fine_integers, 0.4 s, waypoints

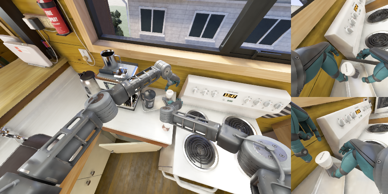R 671 -47 101, 69 31 -66, 42 -91 0, 75, tips 15 2 124, 21 91 125, 4 93 125, -12 93 122. L 725 -20 178, 0 0 -100, -71 71 0, 56, tips 15 2 124, 15 -95 125, 6 -43 74, -10 -40 66. Base. Camera 229 22 714, 55 17 -82, 30 -95 0
67053,-4719,10146,-26452,-5807,-12073,7493,1520,172,12438,2093,9065,12494,410,9266,12524,-1237,9333,12159,72547,-1967,17810,11993,-28995,-20,5568,1513,156,12415,1513,-9477,12524,616,-4346,7425,-991,-4025,6580,0,0,0

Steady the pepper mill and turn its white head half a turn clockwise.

70836,-2650,6979,-26472,-5805,-12088,6031,1522,791,12435,2091,8123,12494,413,8527,12525,-1235,8588,12159,72345,-1826,13432,12053,-28945,40,5604,1516,179,12410,1525,-9497,12506,616,-4328,7430,-979,-4028,6620,-54,-2,1
